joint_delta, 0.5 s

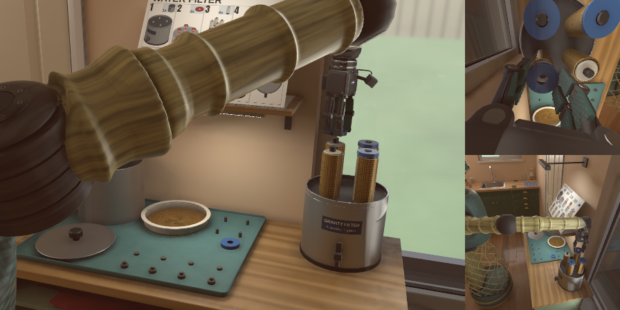R joints 114 34 49 57 -58 -80 -64, 957 -416 337, 0 0 -100, -98 22 0, 48. Torso joints 728. Base. Camera -293 -593 631, 89 33 -30, 36 -93 3

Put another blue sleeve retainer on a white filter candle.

R498501498504500505502490 B500500500
